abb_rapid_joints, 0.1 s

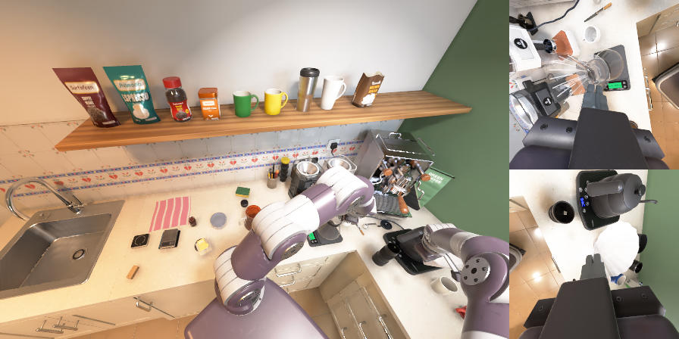R joints -7 51 10 71 -38 30 -21, 654 -185 278, 41 -26 -87, 75 -45 49, 3. L joints -15 39 22 78 -44 27 -10, 595 119 270, 40 22 -89, -79 -42 -45, 3. Torso joints 961. Base. Head 48 42. Camera 1 62 944, 50 55 -67, 74 -67 0
T_ROB_R: MoveAbsJ [-7.1,51.1,9.9,71.3,-38.4,30.1,-20.6], vmax, fine, tool0;
T_ROB_R: g_MoveTo 2.7;
T_ROB_L: MoveAbsJ [-15.0,39.0,22.3,78.1,-43.8,26.8,-9.8], vmax, fine, tool0;
T_ROB_L: g_MoveTo 3.3;
Set_torso [961.2];
Set_base [0.0,0.0,0.0];
Set_head [48.0,42.0];

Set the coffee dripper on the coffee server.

T_ROB_R: MoveAbsJ [-7.1,51.2,9.8,71.2,-38.4,30.2,-20.7], vmax, fine, tool0;
T_ROB_R: g_MoveTo 0.0;
T_ROB_L: MoveAbsJ [-14.6,40.3,23.4,76.8,-46.0,25.5,-7.7], vmax, fine, tool0;
T_ROB_L: g_MoveTo 0.0;
Set_base [-0.1,0.1,0.0];
